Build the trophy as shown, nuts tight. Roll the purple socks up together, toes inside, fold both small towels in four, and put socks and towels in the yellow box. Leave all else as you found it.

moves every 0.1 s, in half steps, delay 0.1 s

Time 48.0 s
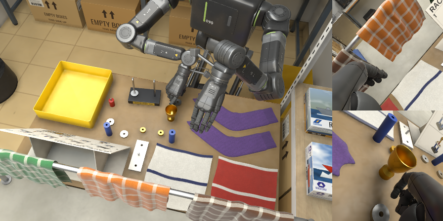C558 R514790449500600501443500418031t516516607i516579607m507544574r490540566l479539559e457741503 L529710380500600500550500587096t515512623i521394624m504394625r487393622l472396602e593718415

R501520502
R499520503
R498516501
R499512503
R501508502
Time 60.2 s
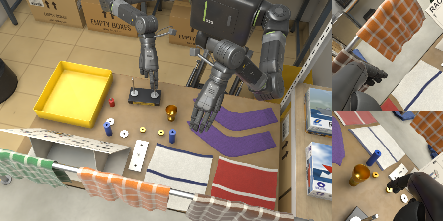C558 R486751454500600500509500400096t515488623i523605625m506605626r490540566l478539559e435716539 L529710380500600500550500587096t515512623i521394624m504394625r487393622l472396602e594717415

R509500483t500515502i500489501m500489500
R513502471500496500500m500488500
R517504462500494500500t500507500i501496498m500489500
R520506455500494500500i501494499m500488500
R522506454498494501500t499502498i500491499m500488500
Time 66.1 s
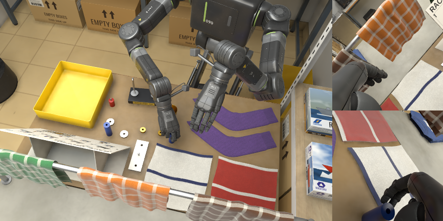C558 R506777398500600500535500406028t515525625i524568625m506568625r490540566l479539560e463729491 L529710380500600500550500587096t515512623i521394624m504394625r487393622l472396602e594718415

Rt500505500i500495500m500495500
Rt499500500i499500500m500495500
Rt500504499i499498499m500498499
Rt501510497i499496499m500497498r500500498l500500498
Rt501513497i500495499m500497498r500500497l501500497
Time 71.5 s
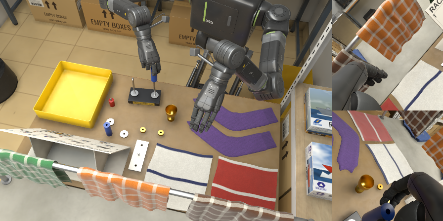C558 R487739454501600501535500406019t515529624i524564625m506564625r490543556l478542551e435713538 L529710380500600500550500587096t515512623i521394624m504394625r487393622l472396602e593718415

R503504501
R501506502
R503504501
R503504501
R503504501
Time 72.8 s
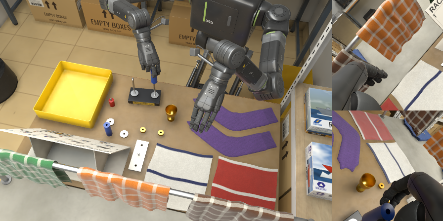C558 R486742454502600501535500406019t515529624i524564625m506564625r490543556l478542551e435714539 L529710380500600500550500587096t515512623i521394624m504394625r487393622l472396602e593718415

R504510502
R501516502
R501522502
R503530501
R503534501
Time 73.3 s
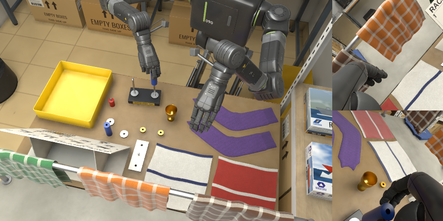C558 R487746454502600501535500406019t515529624i524564625m506564625r490543556l478542551e435716539 L529710380500600500550500587096t515512623i521394624m504394625r487393622l472396602e593718415

R501534502
R502532503
R503532501
R503534501t502514496m500493498
R503536501
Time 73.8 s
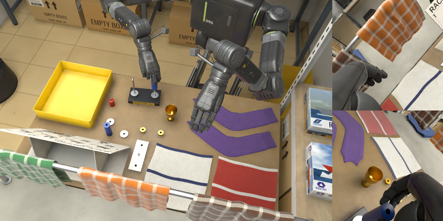C558 R487755454502600501535500406019t515529624i524565625m506564625r490543556l478542551e435719541 L529710380500600500550500587096t515512623i521394624m504394625r487393622l472396602e593718415

R501534502
R501532502e502508503
R501530502e502506503
R503526501e501506502
R503522501
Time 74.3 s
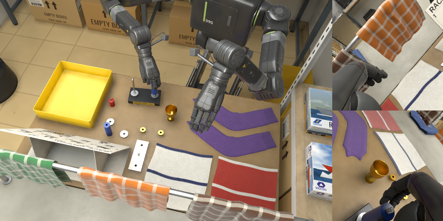C558 R487764454502600501535500406019t516529624i524565625m506563626r490543556l478542551e436722542 L529710380500600500550500587096t515512623i521394624m504394625r487393622l472396602e594717415

R503518501
R503514501
R503510501
R501506502
hold
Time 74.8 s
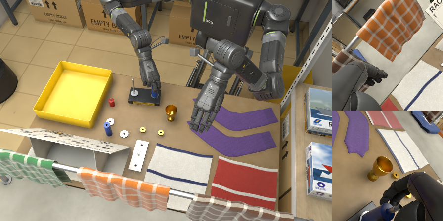C558 R487768454502600501535500406019t516529624i524565625m506563626r490543556l478542551e436724542 L529710380500600500550500587096t515512623i521394624m504394625r487393622l472396602e593718415

hold
Rt501507498i499496499m500497499
Rt500499500i500499500m500499500
Ri500501500m500501500
Rt500499500i500502500m500502500
Rt500499500i500503500m500503500
Rt500498500i500503500m500503500
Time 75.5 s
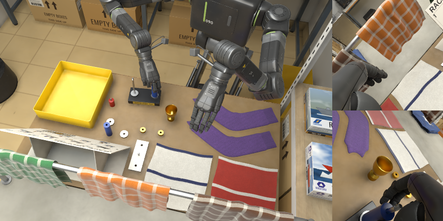C558 R487769454502600501535500406023t516527624i524567625m506565626r490543556l478542551e436724543 L529710380500600500550500587096t515512623i521394624m504394625r487393622l472396602e593718415

Rt500492500i500508500m500509500r500499504l501498502
Rt500491500i500508500m500510500l501497503
Rr500498507l500498505
hold
R503498501t499499500r500500503l500499503
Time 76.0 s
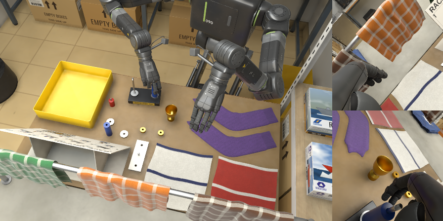C558 R486769454502600501535500406042t516518624i524576625m506576626r490541562l478539555e436724543 L529710380500600500550500587096t515512623i521394624m504394625r487393622l472396602e593718415

Rr500500502l501500502
Rr500500502l501500502
Rr500500502
Rr500500502l500500502
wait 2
R503486501
R503472501
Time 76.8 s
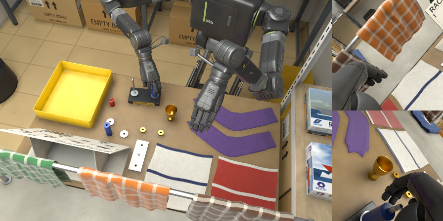C558 R487769454502600501535500406043t515518624i524576625m506576626r490541566l478539560e436724543 L529710380500600500550500587096t515512623i521394624m504394625r487393622l472396602e593718415

R503454501
R501444502
R499432498
R493428492500502500500
R471448471500504500500
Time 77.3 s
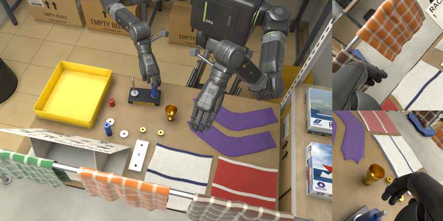C558 R486756453502600501534500406043t515518624i524576625m506576626r490541566l478539560e436720541 L529710380500600500550500587096t515512623i521394624m504394625r487393622l472396602e593718415

R450476451501508502500
R434496437501510502500
R431500432500510500500e506498466
R431502432498510501500e506496464
R429500433498512501500
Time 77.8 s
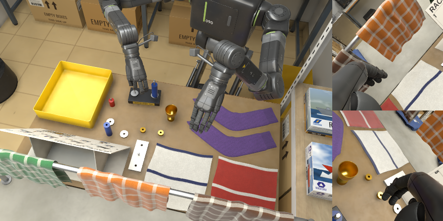C558 R472752440502600501528501404043t515518624i524576625m506576626r490541566l478539560e436718535 L529710380500600500550500587096t515512623i521394624m504394625r487393622l472396602e593718415

R432502433499512503500
R431500432499512503500
R431500432498510504500
R428500431497512502500
R429500433498512501500
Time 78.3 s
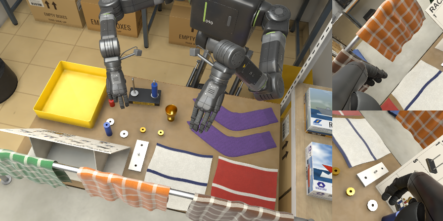C558 R454753423501600501519501402043t515518624i524576625m506576626r490541566l478539560e439718523 L529710380500600500550500587096t515512623i521394624m504394625r487393622l472396602e593718415

R433504435498510501500
R442514442499510503500
R452528452498508504500
R466540467498506504500e522506466
R480550482
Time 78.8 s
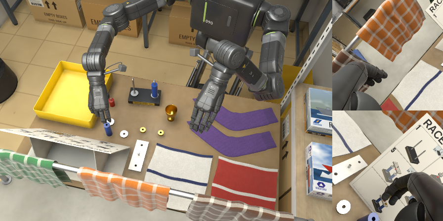C558 R439757408501600501510501401043t515518624i524576625m506576626r490541566l478539560e446718509 L529710380500600500550500587096t515512623i521394624m504394625r487393622l472396602e593718415

R492550491498502501500
R499546498
R501534502
R501520502
R501510502
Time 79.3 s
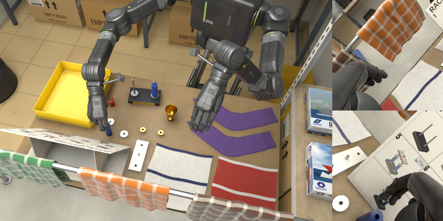C558 R437768406500600500509500400043t515518624i524576625m506576626r490541566l478539560e448722506 L529710380500600500550500587096t515512623i521394624m504394625r487393622l472396602e594718415

R503502501
hold
hold
R503502501
R503510501
R502518503
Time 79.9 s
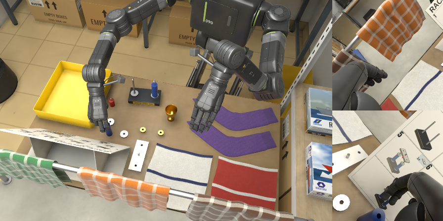C558 R437770406500600500509500400043t515518624i524576625m506576626r490541566l478539560e448723506 L529710380500600500550500587096t515512623i521394624m504394625r487393622l472396602e594718415

R502522503
R502524503
R501522502
R501516502
R501510502
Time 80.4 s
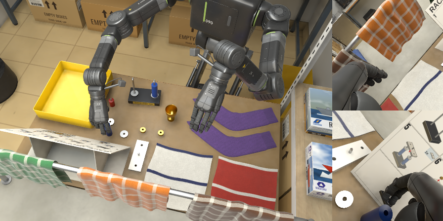C558 R437776406500600500509500400043t515518624i524576625m506576626r490541566l478539560e449726506 L529710380500600500550500587096t515512623i521394624m504394625r487393622l472396602e594718415

hold
hold
hold
Rt500505500i499495500m500494500
hold
Rt500505500i500495500m500494500
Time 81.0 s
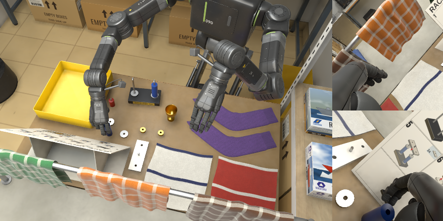C558 R437777406500600500509500400038t515520625i524573626m506573626r490541566l478539560e449727506 L529710380500600500550500587096t515512623i521394624m504394625r487393622l472396602e594718415

Rt500505500i500495500m500494500
Rt500504500i500495500m500494500
Rt500505500i500495500m500494500
Rt500505500i500495500m500494500
Rt500505500i500495500m500494500
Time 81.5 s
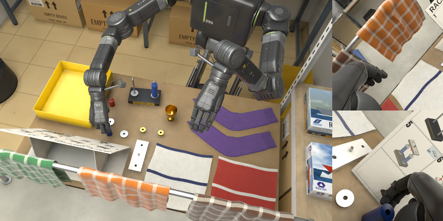C558 R437777406500600500509500400023t515527625i524566626m506564626r490541566l478539560e449727506 L529710380500600500550500587096t515512623i521394624m504394625r487393622l472396602e594718415

Rt500501499i500499499m500498499
Rt501507498i500497499m500497498r500500499l500501499
Rt501513496i499495498m500495497r500500497l501500497
Rt501516496i499493498m500493497l501501497
Rr500500497
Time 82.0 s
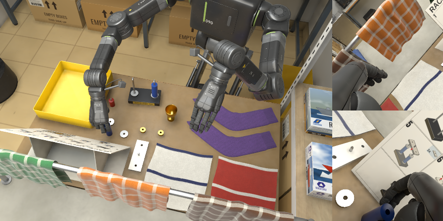C558 R437777406500600500509500400020t515528624i524564625m507562625r490541564l479539558e449727506 L529710380500600500550500587096t515512623i521394624m504394625r487393622l472396602e594718415

Rm499493497r500500497l501500497
Rr500500497l500500498
Rt502514496r500500497l500500498
Rr500500497l500500498
hold
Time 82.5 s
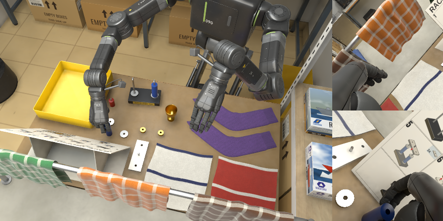C558 R437777406500600500509500400019t515529624i524564625m506562625r490541560l479540554e449727506 L529710380500600500550500587096t515512623i521394624m504394625r487393622l472396602e594718415

R504488502r500501497l500501498
R504476502
R502460503
R502452503
R506444510500498500500r499501499l500501499
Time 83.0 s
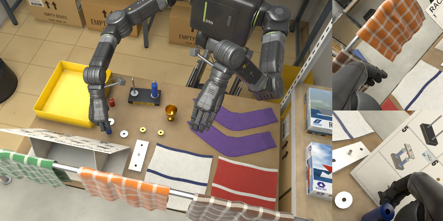C558 R437772407500600500509500400019t515529624i524564625m506562625r490541557l478541552e449725506 L529710380500600500550500587096t515512623i521394624m504394625r487393622l472396602e594718415

R512440521500496500500e482472517
R521438539500492500500
R527440554500490500500
R533444564500488500500
R535446566500488500500
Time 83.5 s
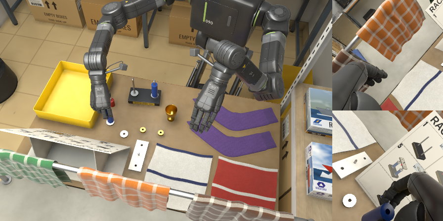C558 R441758415500600500515500401019t515529624i524564625m506562625r490542556l478542551e443720514 L529710380500600500550500587096t515512623i521394624m504394625r487393622l472396602e594718415

R536446567502488499500
R536446567502486499500
R536448567502486499500
R536448567502486499500e485480549
R536448567501488497500e487476548
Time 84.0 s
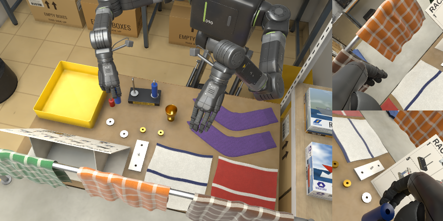C558 R449746431499600500525500403019t515529624i524564625m506562625r490542556l478542551e437716528 L529710380500600500550500587096t515512623i521394624m504394625r487393622l472396602e594718415

R536448567499488498500
R538456571502488499500
R539464570502490499500
R537480566
R535492558
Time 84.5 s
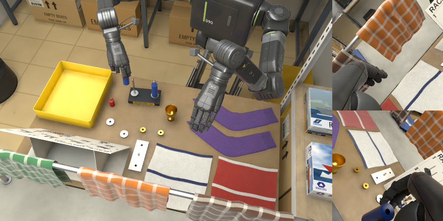C558 R458735448500600500534500406019t515529624i524564625m506562625r490542556l478542551e435712541 L529710380500600500550500587096t515512623i521394624m504394625r487393622l472396602e594718415

R527504545
R519510528
R510512513
R505512504
R503506501
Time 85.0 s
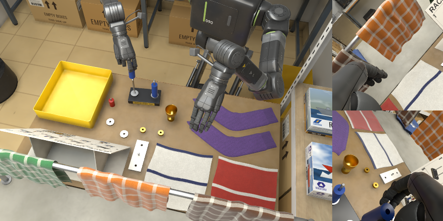C558 R463737456500600500534500406019t515529624i524564625m506562625r490542556l478542551e434712549 L529710380500600500550500587096t515512623i521394624m504394625r487393622l472396602e594718415

hold
hold
R503500501t501514496i498492498m500494498r500501499
R503504501499500498500
R503506501
R501504502
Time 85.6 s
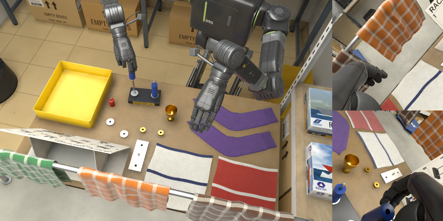C558 R463739456501600500534500406019t515529624i523564625m506562625r490543556l478542551e434713550 L529710380500600500550500587096t515512623i521394624m504394625r487393622l472396602e593718415

R503504501
R503504501
R504504502
R503504501
R503504501
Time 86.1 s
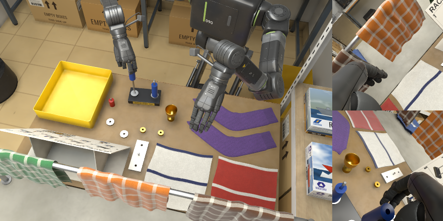C558 R463741456501600500534499406019t515529624i523564625m506562625r490543556l478542551e434714551 L529710380500600500550500587096t515512623i521394624m504394625r487393622l472396602e593718415

R503506501
hold
R503502501
R503500501
hold
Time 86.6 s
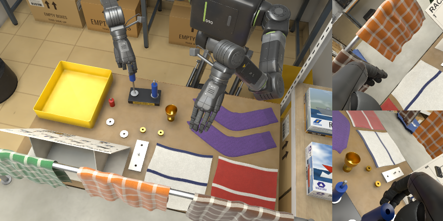C558 R463742456501600500534499406019t515529624i523564625m506562625r490543556l478542551e434714551 L529710380500600500550500587096t515512623i521394624m504394625r487393622l472396602e593718415

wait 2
R503500501
R503504501
R504510502
R504516502
R504524502
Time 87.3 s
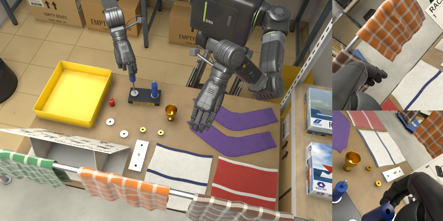C558 R463743456501600500534499406019t515529624i523564625m506562625r490543556l478542551e434714551 L529710380500600500550500587096t515512623i521394624m504394625r487393622l472396602e594717415

R503534501
R502534499
R503532501
R504532502500500500500
R504532502
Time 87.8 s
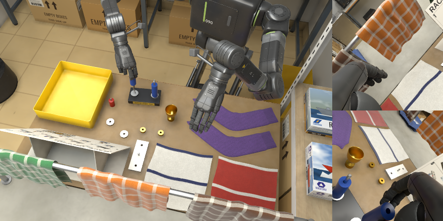C558 R463751456501600500534500406019t515529624i523564625m506562625r490543556l478542551e435717552 L528710380500600500550500587096t515512623i521394624m504394625r487393622l472396602e593718415

R503534501
R503534501
R503532501
R503528501e500502504
R503526501
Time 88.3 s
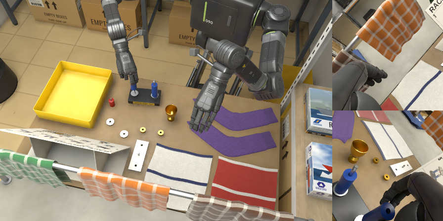C558 R463760456502600500534500406019t514529624i523564625m506562625r490543556l478542551e435720553 L529710380500600500550500587096t515512623i521394624m504394625r487393622l472396602e593718415

R503522501
R504520502
R504518502
R503514501
R503512501
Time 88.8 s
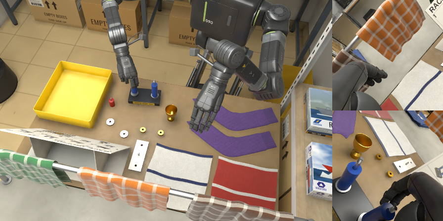C558 R463766456502600500534499406019t514529624i523564625m506562625r490543556l478542551e435721554 L529710380500600500550500587096t515512623i521394624m504394625r487393622l472396602e594717415

R503508501
R503506501
hold
hold
hold
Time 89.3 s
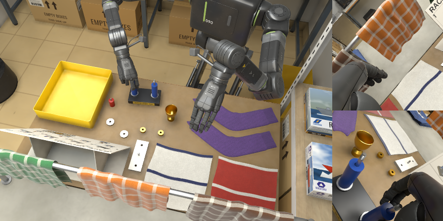C558 R463769456502600500534500406019t514529624i523564625m506562625r490543556l478542551e436721554 L529710380500600500550500587096t515512623i521394624m504394625r487393622l472396602e594717415

Rt501510498i499493498m500496499
Rt500503499i500498499m500499499
Rt500499500i500501500m500501500
Rt500499500i500502500m500501500
Rt500499500i500502500m500502500
Rt500498500i500502500m500502500
